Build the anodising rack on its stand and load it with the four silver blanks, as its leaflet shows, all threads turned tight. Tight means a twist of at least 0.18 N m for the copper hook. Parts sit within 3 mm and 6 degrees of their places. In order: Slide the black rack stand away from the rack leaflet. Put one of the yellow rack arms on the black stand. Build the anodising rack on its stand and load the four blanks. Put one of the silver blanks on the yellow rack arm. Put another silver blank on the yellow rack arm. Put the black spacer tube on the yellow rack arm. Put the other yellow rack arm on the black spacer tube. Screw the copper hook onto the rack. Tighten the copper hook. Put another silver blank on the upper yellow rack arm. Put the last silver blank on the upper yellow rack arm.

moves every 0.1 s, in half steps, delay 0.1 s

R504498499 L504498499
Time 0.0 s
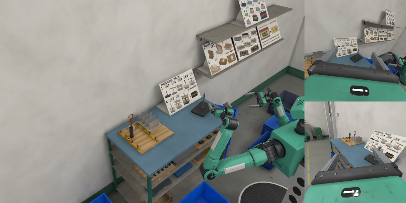C535 R687807679400507495493472596110e789882685 L606755602487507599599501513110e589839532

R504496499 L504496499
R502490499e500492500 L504488499e500492500
R502480499e499482498 L504478499e501484502
R503470497e499472498 L503470497e501474504
R503464497e499466498 L503464497e501468504
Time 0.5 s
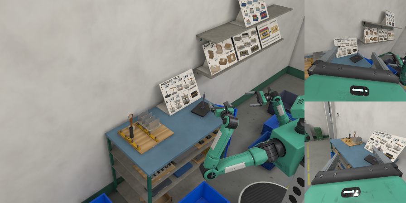C535 R687804679400507495493472596110e789880685 L606752602487507599599501513110e589837532

R502456499e498458501 L504456499e500460500
R502448499e497452503 L504448499e500450494
R504444499e495448505 L504442499e500444492
R504446499e497452505 L504446499e498448494
R504454499e499456502 L504452499e499456498
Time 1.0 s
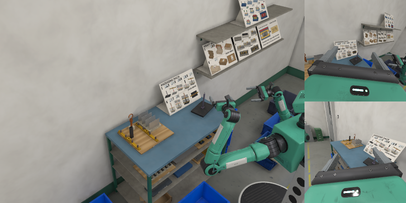C535 R687792679400507495493472596110e789869686 L606739602487508599599501513110e589825530

R502460499e501462498 L502460499e501464502
R502458499e501460498 L502458499e501464504
R504454499e499458498 L504456499e499460504
R504454499e500456500 L506452498e501456502
R503452497e500456500 L504452499e500456500
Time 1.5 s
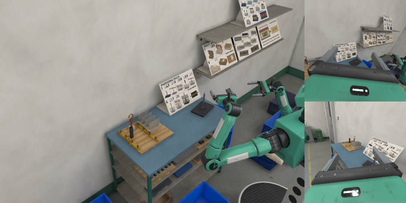C535 R687780679400507495493472596110e789857686 L606728602487508599599501513110e589813530

R504452499e500454500 L503452497e500456500
R504456499e499458498 L503454497e501460502
R502456499e500458500 L504454499e501458502
R502456499e500458500 L504456499e501460502
R504454499e500458500 L504456499e501460502
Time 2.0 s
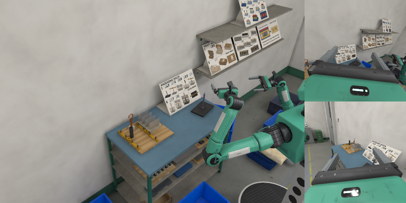C535 R687770679400507495493472596110e789845686 L606718602487508599599501513110e589801530

R504454499e500458500 L504454499e501458502
R503454497e500458500 L504452499e500456500
R503456497e500458500 L504454499e500458500
R504458499e500460500 L504458499e501462502
R504458499e499462498 L504458499e501462502
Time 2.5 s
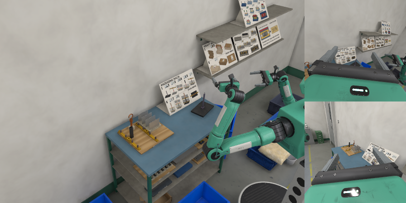C535 R687758679400507495493472596110e789834686 L606706602487508599599501513110e589790530

R504458499e499460498 L504456499e501462502
R504458499e501460498 L503456497e501462504
R504456499e502458499 L503456497e501460502
R502454499e500456500 L504454499e500458500
R502458499e501460498 L506458498e499462504
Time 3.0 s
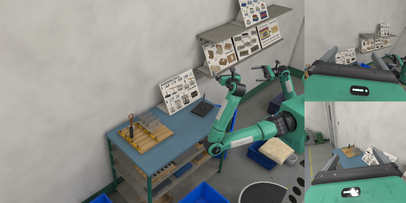C535 R687746679400507495493472596110e789823686 L606694602487508599599501513110e589779530

R504464499e504466493 L506464498e501470512
R504474499e504474493 L504474499e501480512
R504484499e501484498 L504484499e500488506
L504492499
hold
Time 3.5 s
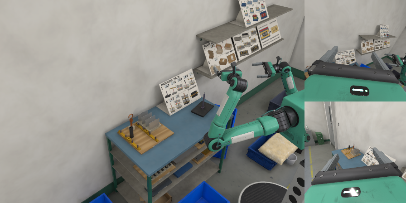C535 R687739679400507495493472596110e790815685 L606687602487508599599501513110e589772532

hold
hold
B500501500
B498505500
B496510500
B494515500
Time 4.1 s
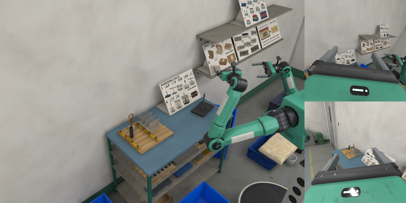C535 R687739679400507495493472596110e789814685 L606687602487508599599501513110e588771531

B493520500
B491525500
B489529500
B487534499
B485538499
